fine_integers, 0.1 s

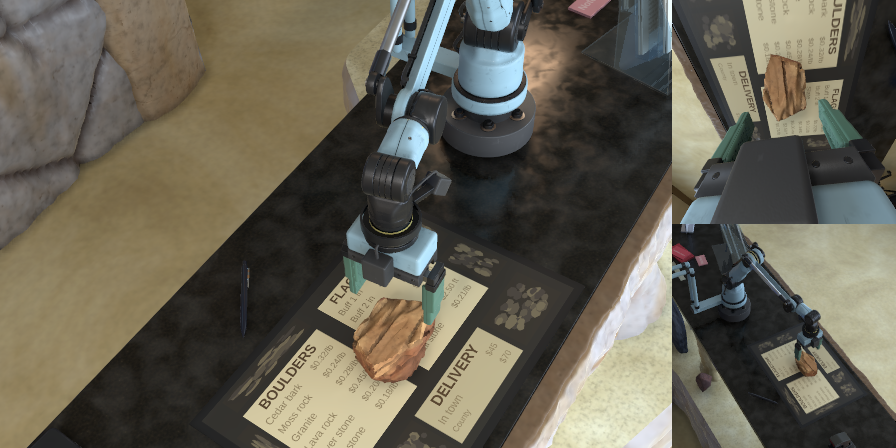R 464 111 132, 0 0 -100, 8 -100 0, 94. Camera 983 463 996, -50 -42 -75, -57 82 -8
46429,11051,13201,-31382,-1206,-11,9400

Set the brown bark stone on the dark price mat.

46427,11053,14918,-31397,-1211,-34,9400
